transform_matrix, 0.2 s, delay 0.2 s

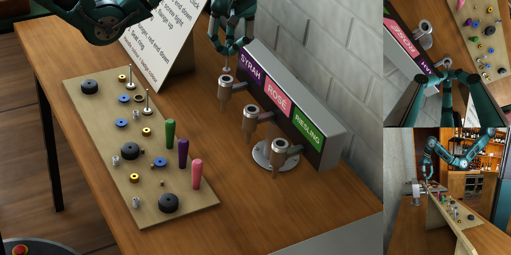R 475 308 252, 0 0 -100, -96 28 0, 0, tips 0 -7 152, 8 5 152, -7 4 152. Base. Camera 709 -799 1010, -20 72 -66, 95 30 4
matrix: -0.282 -0.959 0.000 0.475 -0.959 0.282 0.001 0.308 -0.001 0.000 -1.000 0.252; gripper: 0.000; thumb: 0.000 -0.007 0.152; index: 0.008 0.005 0.152; middle: -0.007 0.004 0.152
base: 0.000 0.000 0.000

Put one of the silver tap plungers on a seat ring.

matrix: -0.283 -0.959 0.001 0.476 -0.959 0.283 0.001 0.309 -0.001 0.000 -1.000 0.236; thumb: 0.000 0.005 0.145; index: -0.008 -0.005 0.141; middle: 0.010 -0.005 0.141
base: 0.000 0.000 0.001
